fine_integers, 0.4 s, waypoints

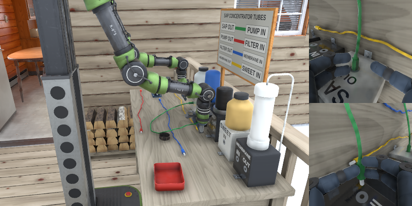R 539 -71 56, 0 69 -72, -3 72 69, 3, tips 0 -10 126, 12 10 131, -12 12 132. L 563 243 77, 10 -57 -82, 2 82 -57, 31, tips 0 25 130, 12 -23 130, -12 -23 131. Base. Camera 185 -1171 621, 11 93 -36, 99 -13 -2
53917,-7068,5574,-401,29081,11613,326,0,-951,12570,1151,1008,13094,-1152,1162,13156,56332,24263,7740,-162,28987,-9118,3063,0,2458,12976,1151,-2308,13037,-1152,-2321,13054,0,0,0

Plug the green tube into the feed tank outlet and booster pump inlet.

53462,-5898,6411,64,29259,11760,0,0,1058,10915,1152,-938,11669,-1151,-1028,11639,52956,28729,9073,-4568,27879,-7630,3089,0,2408,13010,1151,-2314,13043,-1152,-2356,13070,21,0,0
